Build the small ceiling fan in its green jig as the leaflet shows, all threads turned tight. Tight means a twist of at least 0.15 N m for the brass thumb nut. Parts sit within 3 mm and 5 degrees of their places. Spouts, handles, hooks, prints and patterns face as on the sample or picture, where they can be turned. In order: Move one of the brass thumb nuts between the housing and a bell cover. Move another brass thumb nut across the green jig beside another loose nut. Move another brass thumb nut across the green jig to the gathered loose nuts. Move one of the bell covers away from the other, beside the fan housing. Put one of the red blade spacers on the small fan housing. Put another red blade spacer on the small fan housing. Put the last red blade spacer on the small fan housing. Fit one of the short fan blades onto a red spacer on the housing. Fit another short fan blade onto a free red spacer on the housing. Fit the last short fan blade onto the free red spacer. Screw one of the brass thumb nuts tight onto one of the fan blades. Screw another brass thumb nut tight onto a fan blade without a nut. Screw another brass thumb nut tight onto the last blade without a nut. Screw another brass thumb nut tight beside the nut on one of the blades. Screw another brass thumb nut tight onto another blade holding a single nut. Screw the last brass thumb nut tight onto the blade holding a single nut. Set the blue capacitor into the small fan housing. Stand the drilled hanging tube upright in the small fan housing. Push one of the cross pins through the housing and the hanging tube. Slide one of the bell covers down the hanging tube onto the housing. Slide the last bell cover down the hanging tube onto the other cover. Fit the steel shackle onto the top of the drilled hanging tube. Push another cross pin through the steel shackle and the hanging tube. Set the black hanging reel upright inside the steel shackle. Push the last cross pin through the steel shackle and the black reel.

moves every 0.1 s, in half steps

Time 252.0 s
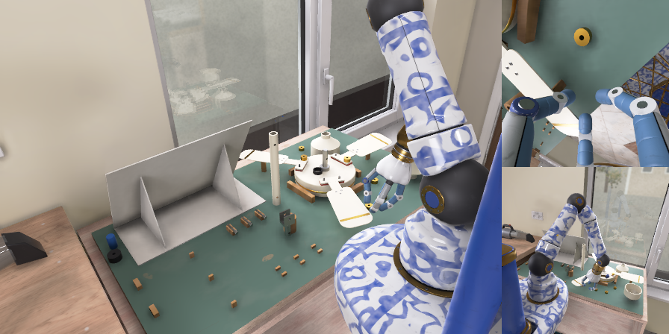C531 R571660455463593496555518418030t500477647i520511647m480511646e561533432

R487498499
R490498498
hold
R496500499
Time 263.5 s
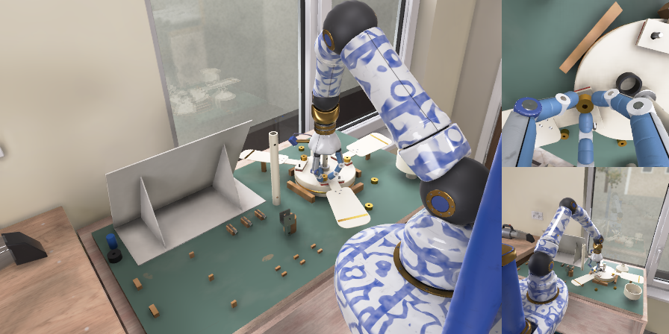C531 R543658492501600501558499582020t500482645i516508645m484510645e542540431

R501500498498388499500
R500500500498390499500
R500500500499388502500
R500500500499386502500
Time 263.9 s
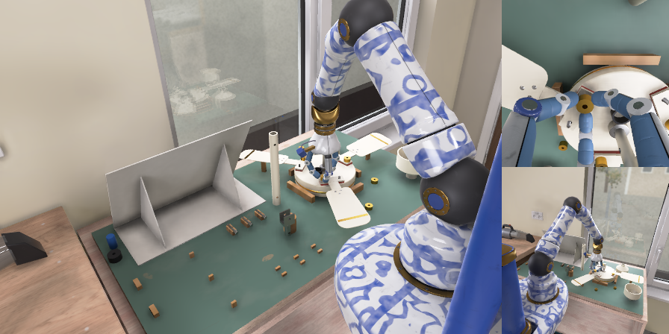C531 R543658491500600501479499598020t500482645i516508645m484510645e550538434

R502498501500388500500m501500500
R500498500498390499500
R500500500498388499500
R500500500500386500500e527500508
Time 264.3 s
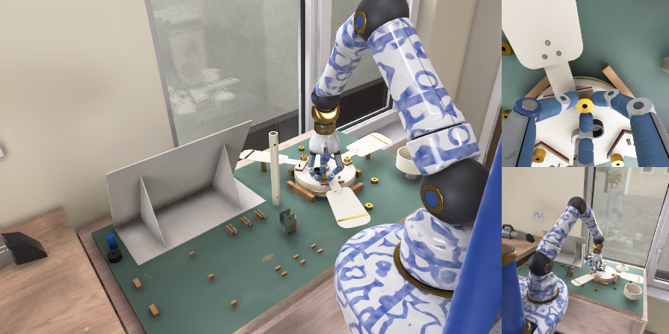C531 R543658491500600501419500559020t500482645i516508645m485510645e557537436

R500500500500390500500
R500500500500390500500
R500500500498388499500
R501500498498386499500
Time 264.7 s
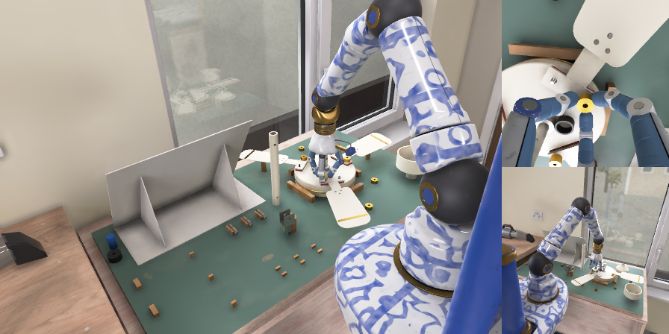C531 R543658492500600501402501481020t500482645i516509645m485510645e564537438

R500500500500388500500
R500500500499388502500
R500500500499386502500
R502500501500388500500t500500501i503502502m499500502
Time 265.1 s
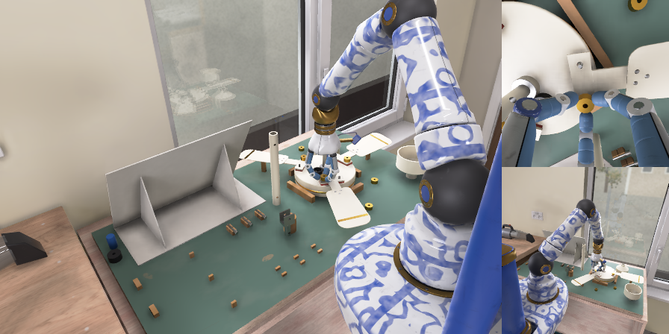C531 R543658491500600501457501410020t500482645i516509645m485510645e572539440

R500500500500388500500t500502501m501498501
R500500500500396500500t500503501i502502501m501498501
R500500500500436500500t500504500m503497500
R501500498500476500500t500502499i495497498m504498498
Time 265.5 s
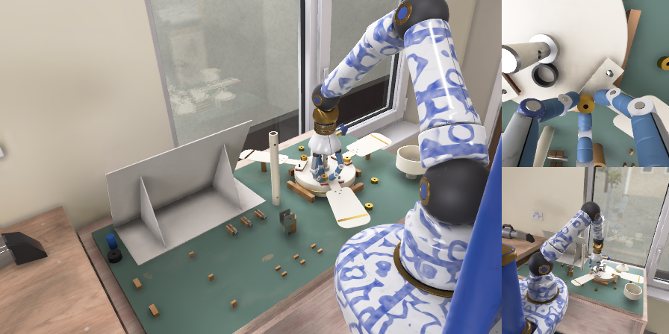C531 R543658492501600501525501403021t500484647i518510647m484509647e578541442

Rt500507496i487493494m512494494
hold
R500498500500508500500t500509495i489494494m512494493
R500498500500546500500t500510495m513493493
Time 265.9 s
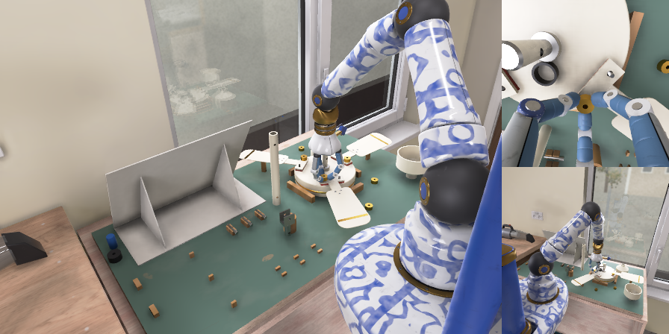C531 R543658491501600501525501403017t500484646i515508645m486508646e578540442

R500498500500588500500
R500498500500610500500i488493494m513492493
R500498500500612500500t500511494i486492492m514490491
R501498498502614501500t500513493i484491491m516489490
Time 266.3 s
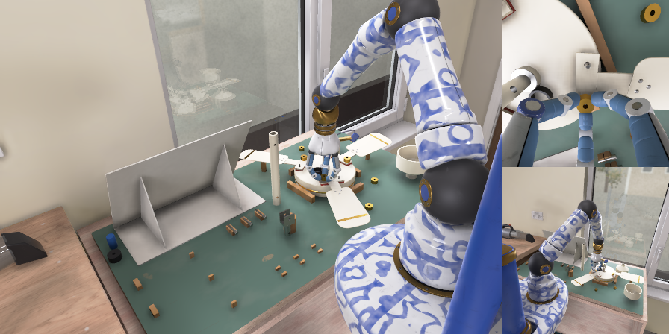C531 R543658491500600501464501407016t500484646i515508645m487508646e572539440

R501498498500612500500t500514493i483491490m517489489
R501498498500614500500
R500498500500612500500i484492491m517489489
R501498498500612500500e458496488
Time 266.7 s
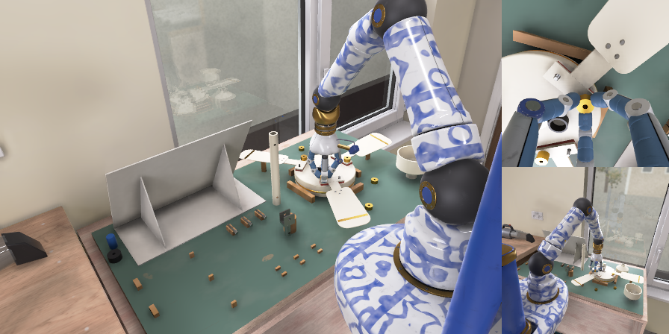C531 R543658491500600501403500474016t500484646i514508645m487508646e565537438

R501498498500612500500
R499498497501612498500
R499498497500610500500
R498498499500610500500
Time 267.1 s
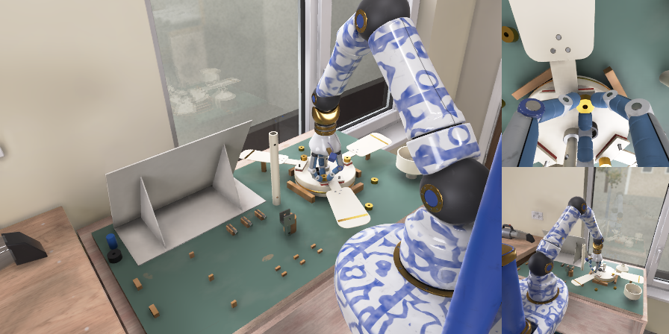C531 R543658491500600501416499554015t500485646i514508645m486508646e556537436

R500498500500610500500
R498498499500612500500
R498498499500612500500i485490491m516488489
R498498499500614500500
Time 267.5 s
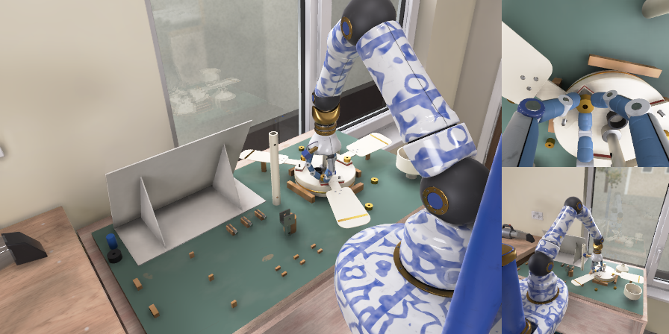C531 R543658491500600501482499598016t500485646i514508645m486507646e549538433

R498498499500612500500
R498498499500612500500
R498498499500612500500
R498498499501612498500
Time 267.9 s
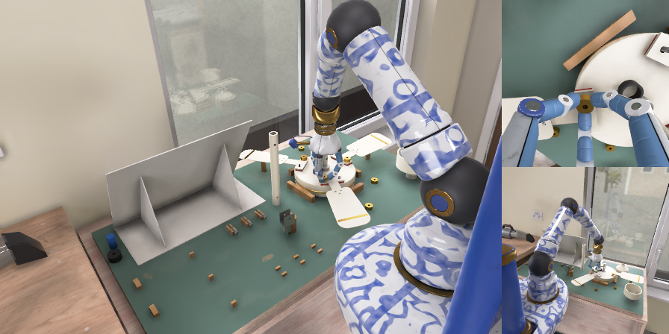C531 R543658491500600501561500580016t500484646i514508645m486507646e542540431

R498498499501610498500
R498498499502612501500
R498498499502614501500
R500498500500612500500
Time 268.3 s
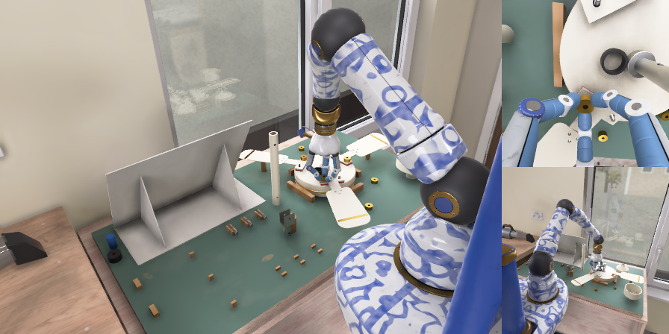C531 R543658491500600501600500510016t500485646i514508645m486507646e535543429

R500498500500612500500
R500498500500612500500e460524487
R500498500500612500500t500510495i489492493m513490492
R500498500501612498500t500504498i496497498m504497498
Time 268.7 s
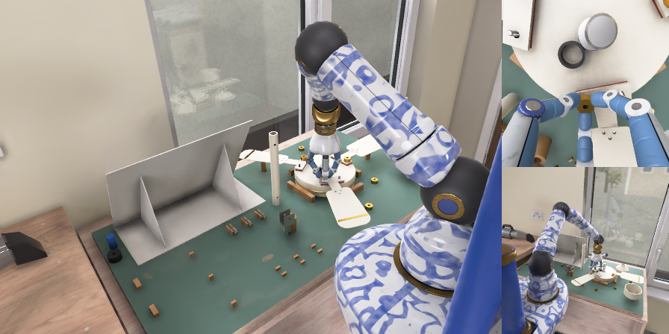C531 R543658491500600501581501441016t500485646i514508645m486508646e527548427

R500498500501604498500t500499500i500501500m499500500
R500498500500566500500t500499500i501501500m499500500
Rt500498500i501501500m498500500
R500500500500504500500
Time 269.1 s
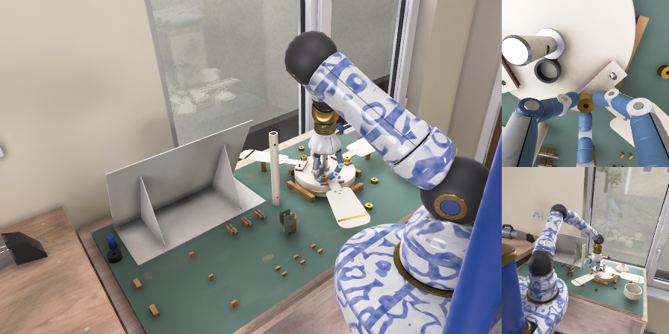C531 R542658491500600501533501406020t500483646i516509646m484509646e523551425

hold
R500500500500492500500
R501500498500454500500
R501500498500412500500
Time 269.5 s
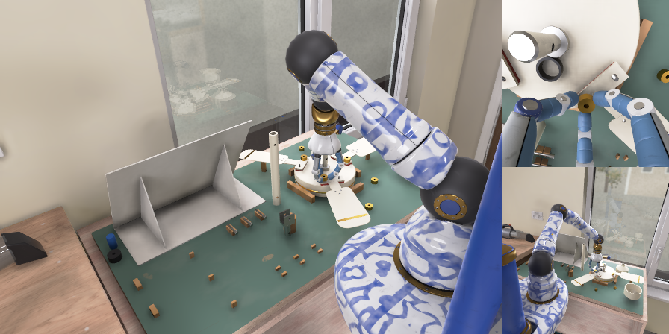C531 R542658491500600501545501411022t500482646i517510646m483509646e524550426

R502500501500390500500i500500499
R502498501500388500500
R500498500500388500500i499499500
R500498500500390500500m500501500
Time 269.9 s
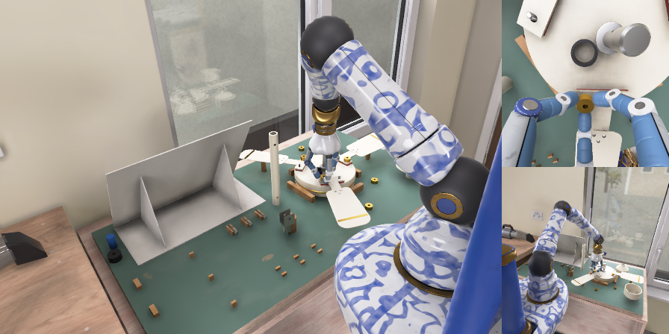C531 R543658491500600501596500472021t500482646i516510645m483509646e531545428

R500500500498388499500t500499500
R500500500500386500500
R500500500500388500500t500499500i501501500m499501500e529486509
R500498500500388500500
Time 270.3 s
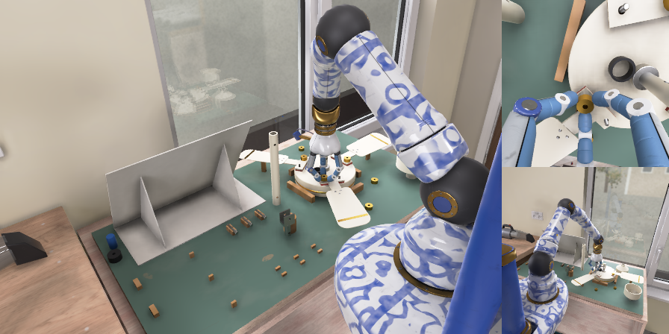C531 R543658491500600501586499552022t500481646i516509646m483509646e538541430

R500498500498388499500
R500498500498388499500t500499500
R500500500500390500500i501501500
R500500500500390500500t500498501i502501501m499501500
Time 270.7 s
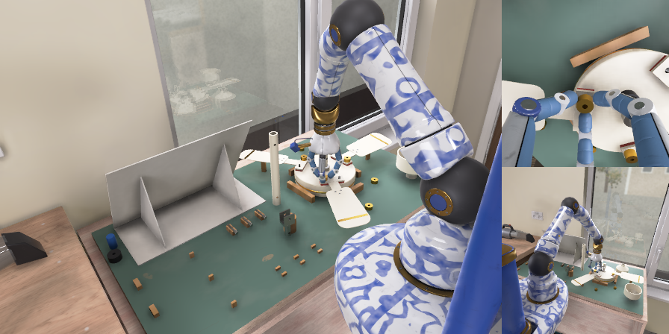C531 R542658491501600501529499596024t500480646i517510646m482510646e545539432

R503500499500390500500
R503500499498388499500
R500500500498388499500
R499498502497388501500
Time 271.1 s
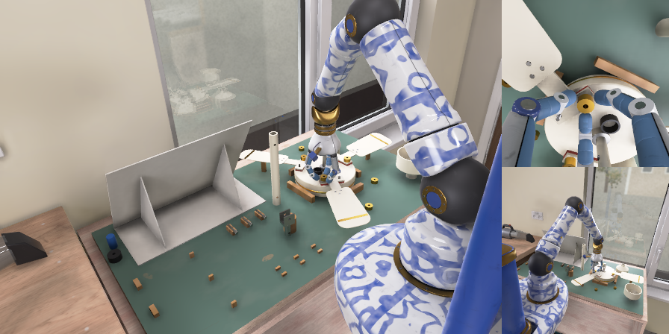C531 R543658491501600501441500581027t500479647i518511646m481511646e553537435

R500498500499390502500
R500500500500388500500
R501500498500388500500
R500500500500388500500
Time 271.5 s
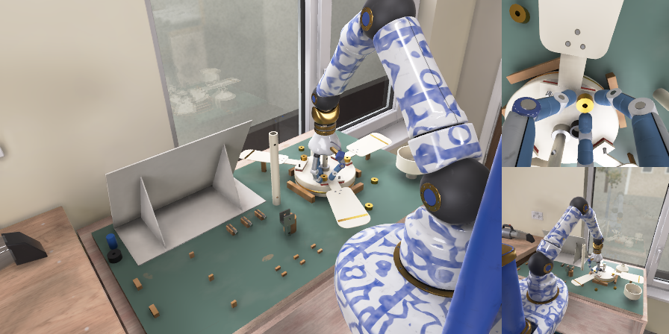C531 R543658491500600501401500512027t500479647i518511646m481511646e561537437

R500500500500388500500
R500500500498388499500e527504508
R500500500498388499500
R500500500500388500500
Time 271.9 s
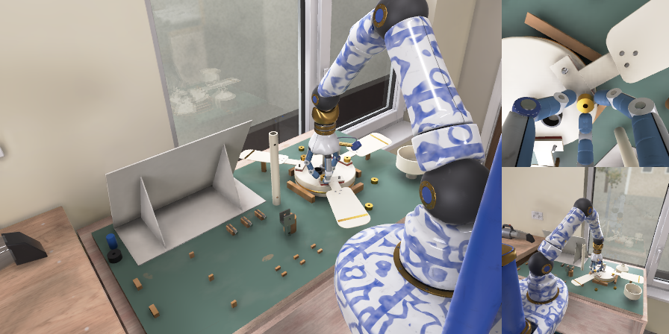C531 R543658491501600501424501435027t500479647i518511646m481511646e567538439

R500500500500388500500
R501500498500390500500t500503500i498499500m502499500
R501500498500388500500t500506500i496498500m504498500
R500498500499394502500
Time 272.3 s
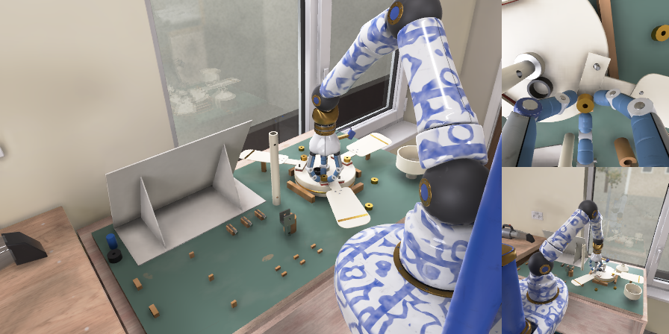C531 R543658491501600501497501400023t500481647i517510646m483510646e575539441

R499498502499434502500t500505500i496497500m504498500
R500500500500478500500t500500499i496498500m504498500
Rt500506497i493495496m507496496
Rt500512494i486491492m514492492
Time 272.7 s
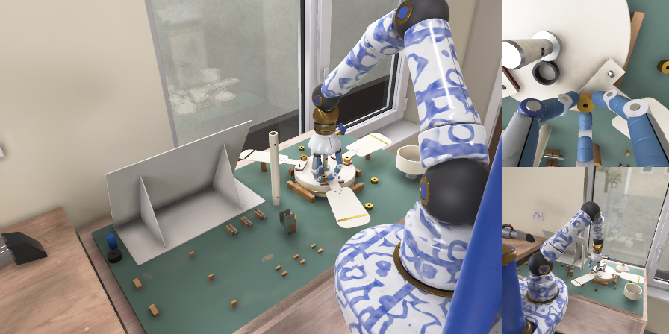C531 R543658491500600501527501404018t500483647i515509647m485508647e578540442

R500500500500508500500t500512495i488492492m512494493
R500500500500546500500t500511495i487492492m512494493
R500500500500588500500
R501500498500610500500t500512495i486492492m513492493
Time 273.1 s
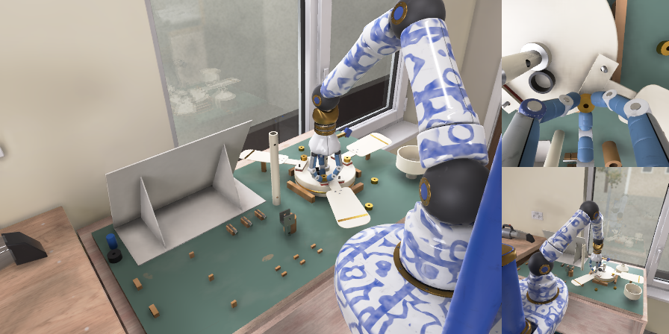C531 R543658491500600501504501400016t500485646i514508646m487508646e575540441

R501498498500612500500t500513493i483491490m514491491
R501498498500612500500t500515492i482490489m516491490
R501500498500612500500t500516492i481489488m517491490
R501498498500612500500
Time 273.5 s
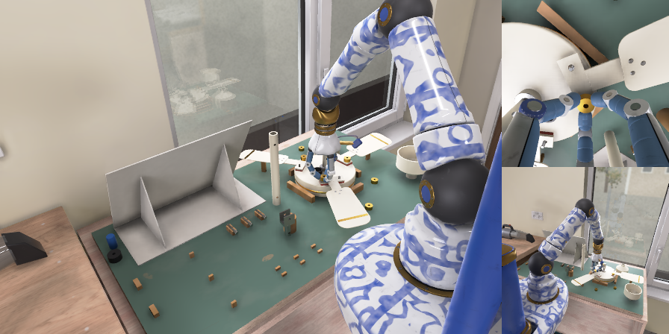C531 R543658492500600501422501437015t500485646i514508646m486508645e568538439

R499498497500612500500
R499498497500612500500
R499498497500614500500
R499498497500612500500
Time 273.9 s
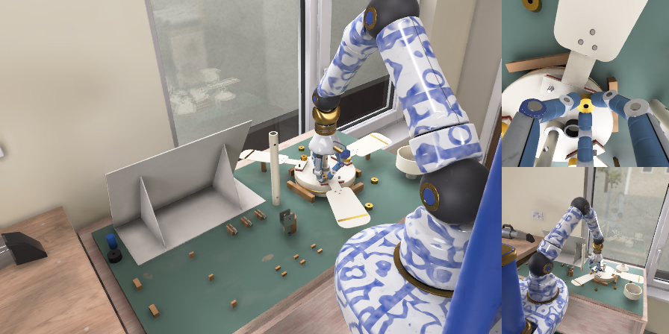C531 R543658492500600501401500515015t500485646i514508646m486508645e561537437

R499498497500610500500
R496498499500612500500e458502488
R496498499500612500500
R496498499500614500500
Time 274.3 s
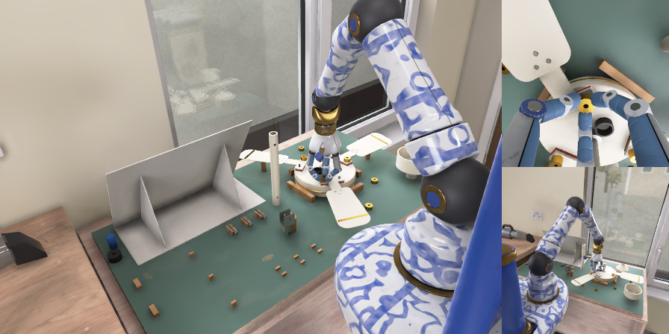C531 R543658491500600501435500576015t500485646i514508646m486508645e553537435

R496498499500612500500
R498498499502610501500
R497498501502612501500t500515492m518491489
R497498501500612500500
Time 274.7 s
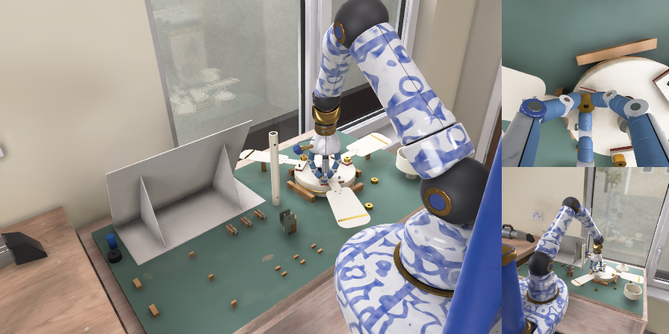C531 R543658491500600501523499597015t500485646i514508646m486508645e545539432

R497498501500612500500
R497498501502612501500
R497498501502614501500
R499498502500612500500
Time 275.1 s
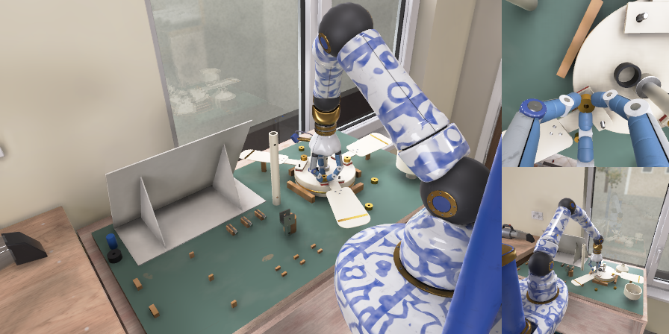C531 R543658491500600501588500548015t500486646i514508646m486508645e538541430

R499498502500610500500
R499498502501612498500e458522486
R499498502501612498500
R499498502500612500500
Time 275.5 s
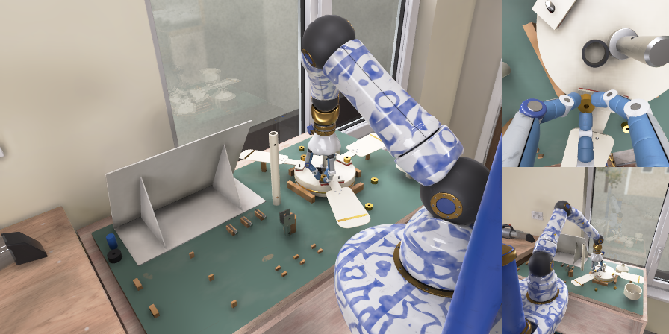C531 R542658491500600501595500469015t500486646i514508646m487508645e530546428

R502498501502614501500t500511495i485491491m514493492
R502498501500612500500t500504499i494497498m505497498
R502498501500604500500t500499500i500501500m499500500
R502500501500566500500t500499500i501501500m499500500
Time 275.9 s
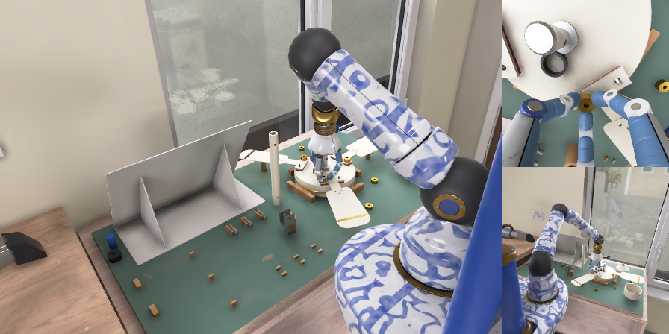C531 R542658491500600501551501414017t500485647i515509647m486509646e524550426

R501500498t500498499i501501499m498500499
Rt500498499i502501499m498501499
Rt500498500m498501500
R500500500500492500500t500498500
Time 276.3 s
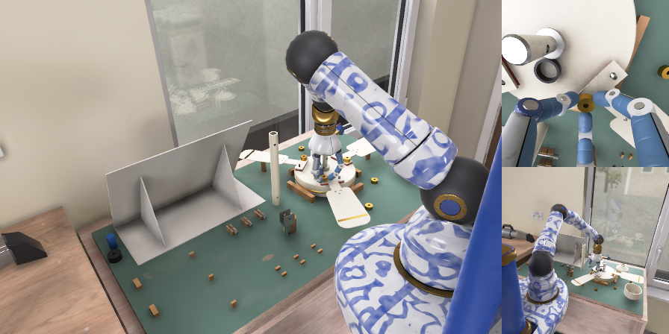C531 R542658491500600501533501406022t500482646i517510646m484510645e523551425

R500500500500454500500t500499500m500500501e506494502
R502500501501412498500t500498500m499500500
R502500501500392500500i501500500m499500500
R500498500500390500500i501500501
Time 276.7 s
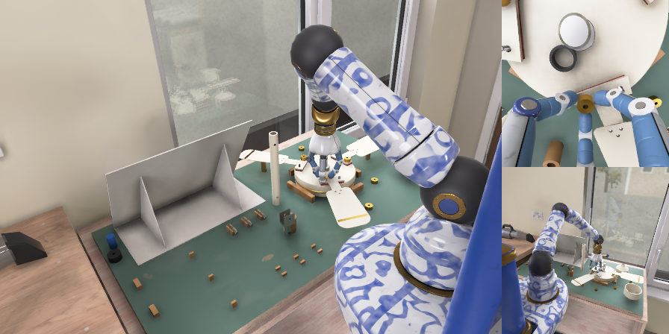C531 R543658491500600501577501436024t500480646i518510646m483510646e527548427

R500498500500388500500t500499501m499501501
R501498498498388499500
R500498500498388499500t500499500
R500500500500388500500
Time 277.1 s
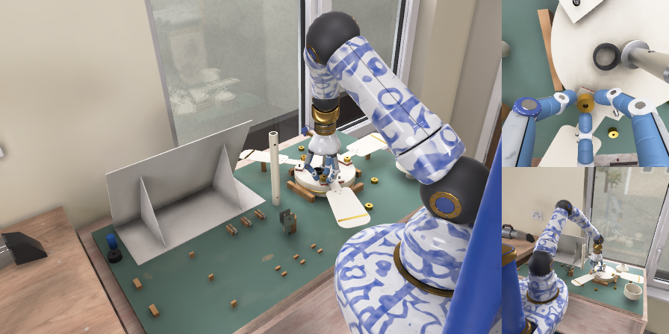C531 R543658491501600501599499513027t500479647i519511647m482511647e534543429

R500500500500388500500
R500500500500388500500
R500500500500388500500
R500498500497388501500
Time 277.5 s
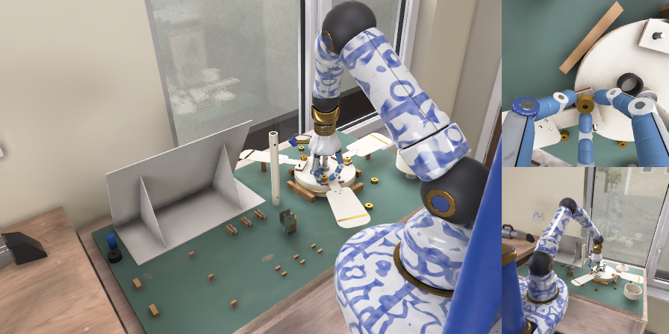C531 R543658491501600501566499575027t500478646i519511647m482511647e542540431

R500498500498386499500
R500500500500386500500
R500500500500388500500
R502500501498390499500
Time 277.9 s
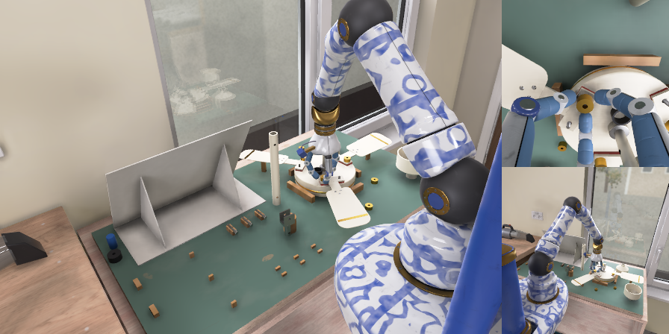C531 R543658491501600501489499599027t500478646i519511647m482511647e549538434

R500500500498388499500e531498510
R500498500499388502500
R501498498499390502500
R500500500500388500500
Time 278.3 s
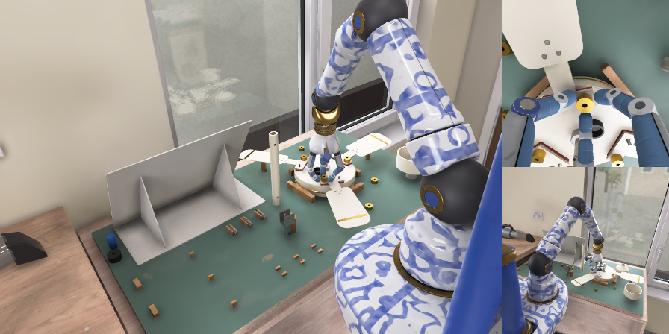C531 R543658491500600501413499550027t500478646i519511647m482511647e557537436

R500500500498388499500
R500500500498388499500
R502500501500388500500
R500500500500388500500
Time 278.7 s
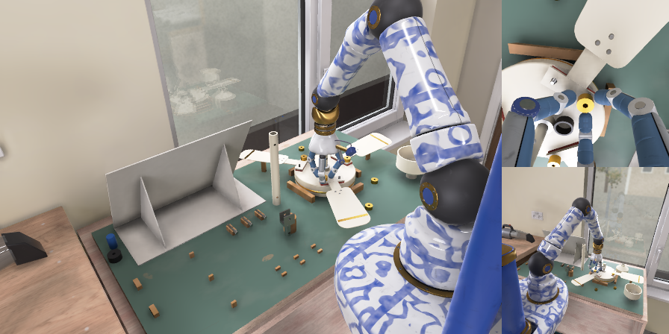C531 R543658492500600501405501470027t500478646i519511647m482511647e564538438

R501500498500390500500
R500500500500390500500e529504509
R500500500500388500500
R500500500500388500500t500502500i497499500m503498500
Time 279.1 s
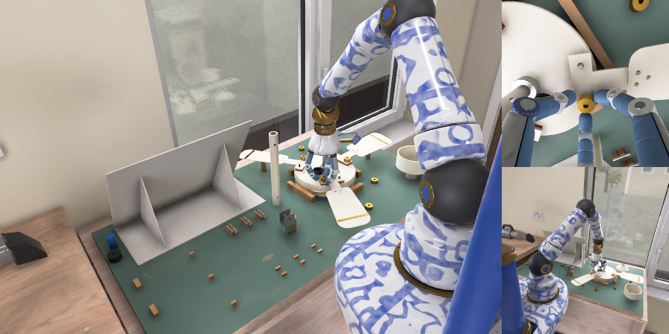C531 R543658492501600501449501414027t500478646i519511647m482511647e571539440

R501500498498390499500t500505500i495498500m505497500
R500498500500396500500
R500500500499432502500t500505500i495497500m504497500
R500500500t500502499i497497498m504498498
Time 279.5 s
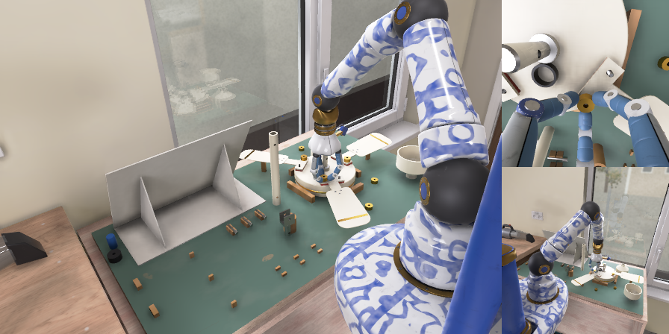C531 R543658491500600501525501403019t500483647i515509647m485508647e578540442

R500500500t500508496i490493494m512494494
Rt500513493i483489489m519491488
R500500500500508500500t500515492i481488488m520490487
R500498500500546500500
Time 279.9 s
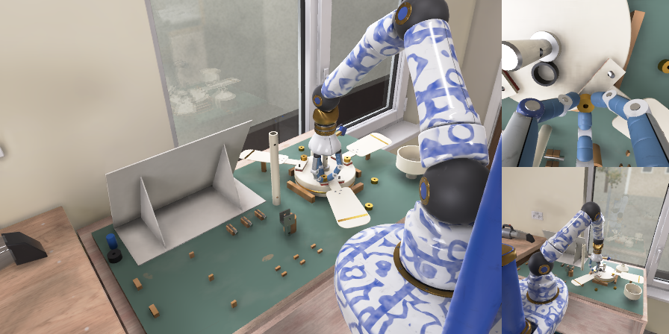C531 R543658491500600501525501403015t500484646i514508646m487507646e578541443

R500498500500588500500i481489488
R500498500500608500500
R500498500501612498500i480490488
R501498498501612498500
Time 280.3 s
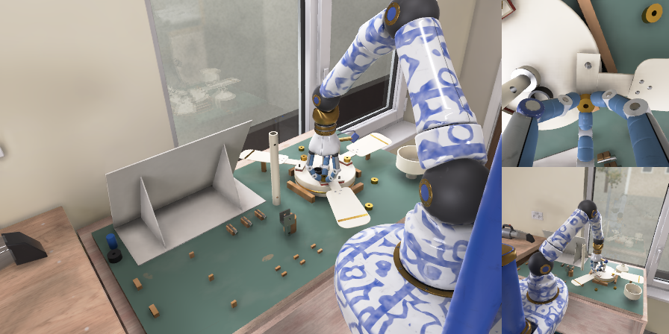C531 R543658492500600501465501406015t500484646i514507646m487508646e571539441

R501498498500614500500
R501498498500612500500
R500498500500612500500
R500498500500612500500
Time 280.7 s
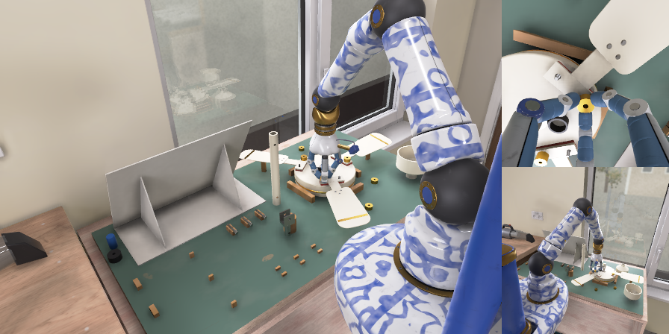C531 R543658492500600501404500473015t500484646i514508646m487508646e564538438

R500498500500612500500e458496486
R498498499500612500500
R498498499501612498500
R500498500501612498500
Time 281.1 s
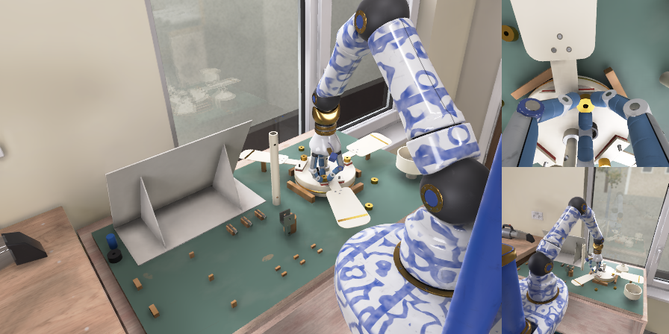C531 R543658491500600501415500553015t500484646i514507646m487508646e556537436

R498498499500612500500
R498498499502612501500i480491488m518489489
R500498500502610501500
R500498500500610500500
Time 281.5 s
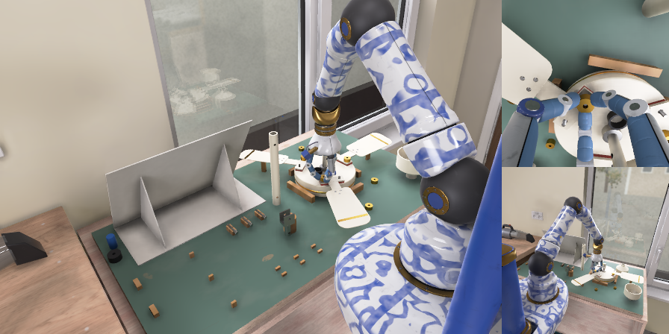C531 R543658491500600501482499598015t500484646i514508646m487507646e549538433

R500498500500610500500
R500498500500612500500
R500498500500612500500
R500498500501612498500
